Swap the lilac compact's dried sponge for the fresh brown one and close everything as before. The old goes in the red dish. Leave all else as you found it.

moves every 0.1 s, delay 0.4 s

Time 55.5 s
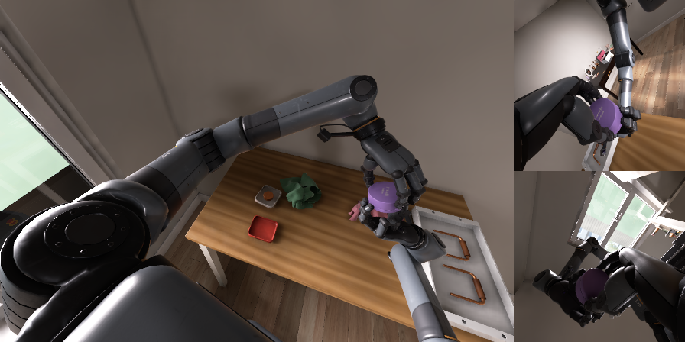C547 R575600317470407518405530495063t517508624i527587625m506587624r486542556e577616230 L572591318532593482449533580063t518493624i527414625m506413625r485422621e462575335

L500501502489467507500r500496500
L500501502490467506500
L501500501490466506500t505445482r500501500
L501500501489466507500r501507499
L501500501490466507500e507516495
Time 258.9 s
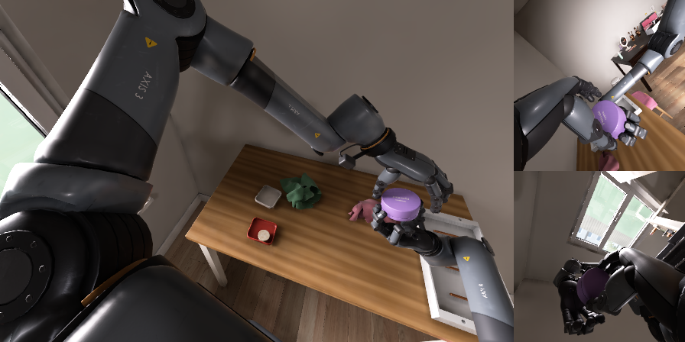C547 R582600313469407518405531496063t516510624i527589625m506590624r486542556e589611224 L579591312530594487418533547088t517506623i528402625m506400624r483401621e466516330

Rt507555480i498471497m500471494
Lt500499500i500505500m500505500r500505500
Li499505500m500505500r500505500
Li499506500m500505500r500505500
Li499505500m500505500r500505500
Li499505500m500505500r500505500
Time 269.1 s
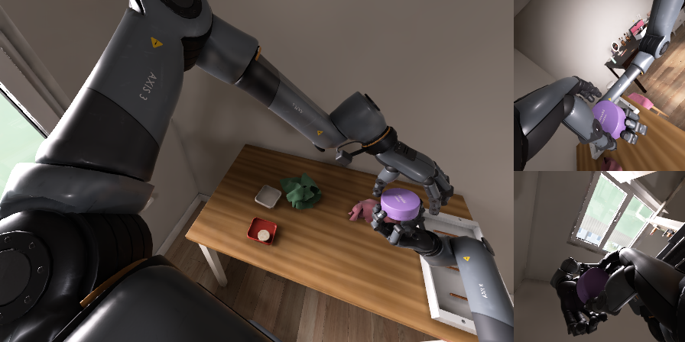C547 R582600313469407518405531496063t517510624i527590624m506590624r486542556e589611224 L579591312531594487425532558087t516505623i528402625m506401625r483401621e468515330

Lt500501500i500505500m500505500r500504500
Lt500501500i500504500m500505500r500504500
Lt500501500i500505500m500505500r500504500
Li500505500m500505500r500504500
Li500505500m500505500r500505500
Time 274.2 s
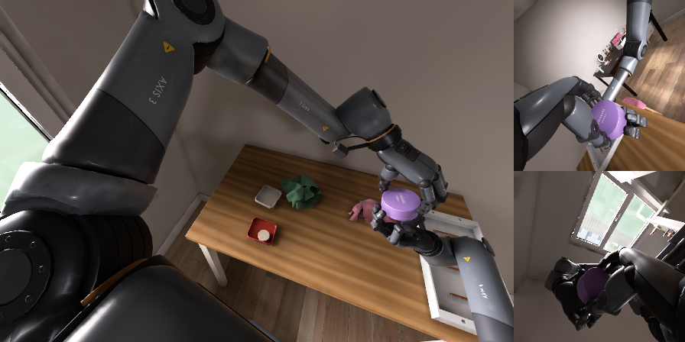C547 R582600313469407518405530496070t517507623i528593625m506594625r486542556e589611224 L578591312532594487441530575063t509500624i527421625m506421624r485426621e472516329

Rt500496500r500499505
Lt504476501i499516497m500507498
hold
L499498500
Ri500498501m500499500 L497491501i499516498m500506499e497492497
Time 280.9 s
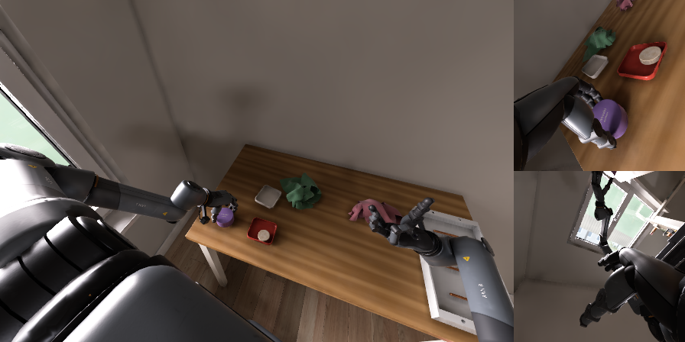C547 R582600313469407518405530495096t517489622i529605624m506605625r487540566e589611224 L467672353499600500421499438068t516504624i527418625m506421625r485426621e393563305

Li502482499m500476500r498473500
Li501489498
Lt500501500i501494499
hold
hold
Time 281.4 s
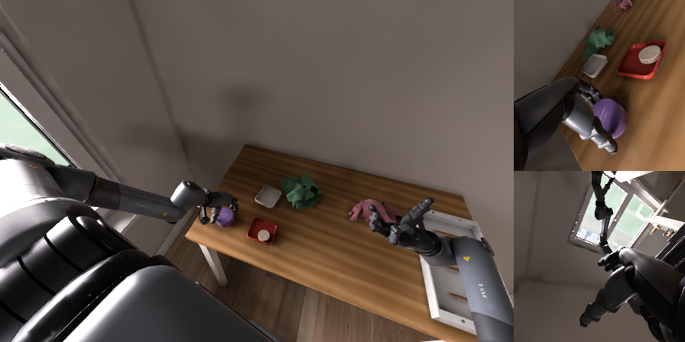C547 R582600313469407518405530495096t517489622i529605624m506605625r487540566e589611224 L467672353498600500422499438091t516511622i528402625m506404625r483409622e393563305

hold
L500495500
L500485500
L500475499
L500468497
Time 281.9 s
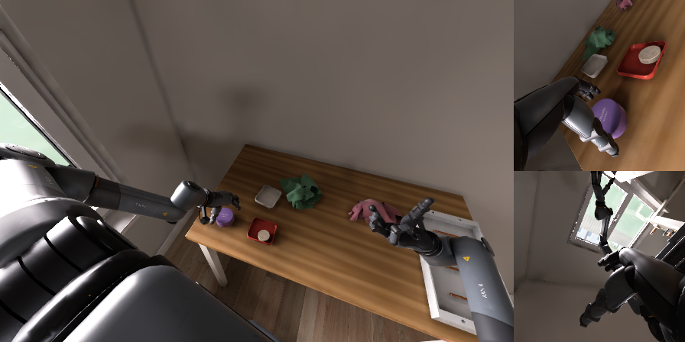C547 R582600313469407518405530495096t517489622i529605624m506605625r487540566e589611224 L467672353498600500422499438096t517512622i529394623m506393625r482394621e393563305

L499462494
L498458489
L498461488
L501469489500500499500
L500480493
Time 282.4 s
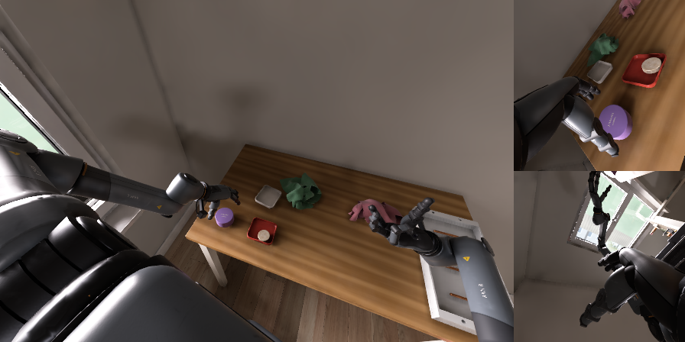C547 R582600313469407518405530495096t517489622i529605624m506605625r487540566e589611224 L466658352498600500422499438096t517512622i529394623m506393625r482394621e392549305

L499491496
L499498499499500500500
L499500500
hold
hold
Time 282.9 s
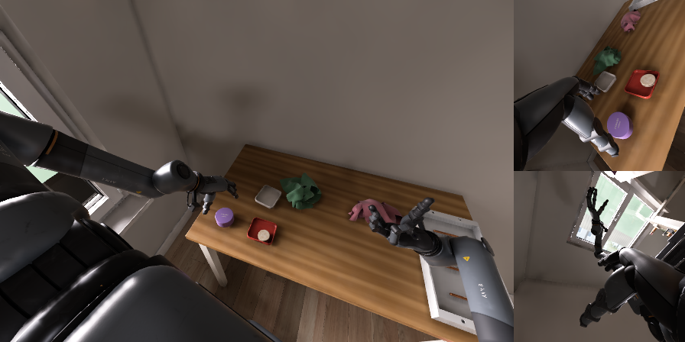C547 R582600313469407518405530495096t517489622i529605624m506605625r487540566e589611224 L466644347498600500422499438096t517512622i529394623m506393625r482394621e395532302

hold
hold
hold
hold
hold
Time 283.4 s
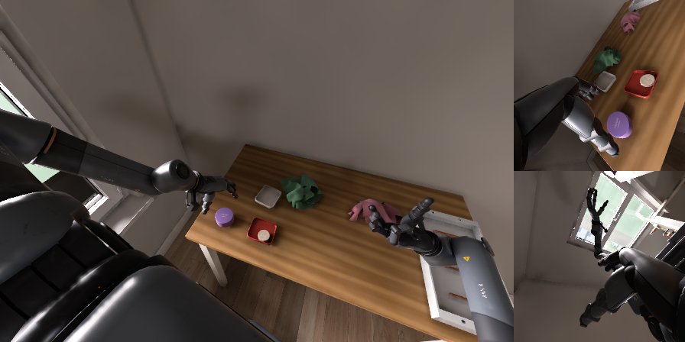C547 R582600313469407518405530495096t517489622i529605624m506605625r487540566e589611224 L466644347498600500422498438096t517512622i529394623m506393625r482394621e395532302

hold
hold
hold
hold
hold
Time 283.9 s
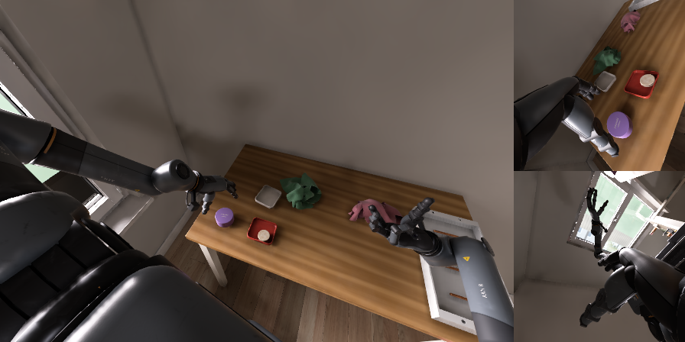C547 R582600313469407518405530495096t517489622i529605624m506605625r487540566e589611224 L466644347498600500422498438096t517512622i529394623m506393625r482394621e395532302

done
